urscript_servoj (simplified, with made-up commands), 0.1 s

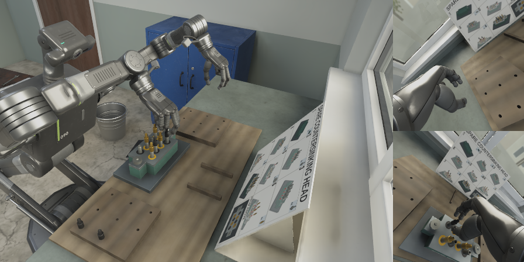R joints 145 11 -94 95 -92 88 -95, 521 40 128, 5 -3 -100, 100 -4 5, 22, tips 16 30 124, 24 66 125, 6 66 125, -10 39 62, -21 39 55. L joints 143 61 -92 92 91 -87 29, 564 346 164, 0 0 -100, -100 4 0, 37, tips 15 -21 124, 24 -72 125, 6 -73 125, -10 -40 66, -21 -39 60. Torso joints 107. Base. Camera 875 -550 633, -31 74 -60, 91 42 5
right: servoj([2.5315, 0.1920, -1.6406, 1.6547, -1.6124, 1.5403, -1.6610])
right: rq_move(198)
right: set_thumb([0.016, 0.030, 0.124])
right: set_index([0.024, 0.066, 0.125])
right: set_middle([0.006, 0.066, 0.125])
right: set_ring([-0.010, 0.039, 0.062])
right: set_little([-0.021, 0.039, 0.055])
left: servoj([2.5033, 1.0643, -1.6006, 1.6024, 1.5818, -1.5242, 0.5056])
left: rq_move(158)
left: set_thumb([0.015, -0.021, 0.124])
left: set_index([0.024, -0.072, 0.125])
left: set_middle([0.006, -0.073, 0.125])
left: set_ring([-0.010, -0.040, 0.066])
left: set_little([-0.021, -0.039, 0.060])
set_torso([0.107])
set_base([0.000, 0.000, 0.0000])

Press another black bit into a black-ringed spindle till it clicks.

right: servoj([2.5314, 0.1917, -1.6406, 1.6525, -1.6125, 1.5403, -1.6627])
right: rq_move(195)
right: set_thumb([0.015, 0.029, 0.124])
right: set_index([0.023, 0.066, 0.125])
right: set_ring([-0.010, 0.039, 0.063])
right: set_little([-0.021, 0.040, 0.058])
left: rq_move(159)
left: set_thumb([0.016, -0.021, 0.124])
left: set_index([0.024, -0.072, 0.126])
left: set_middle([0.005, -0.072, 0.125])
left: set_ring([-0.010, -0.039, 0.066])
left: set_little([-0.021, -0.039, 0.059])
set_base([0.000, 0.000, -0.0002])
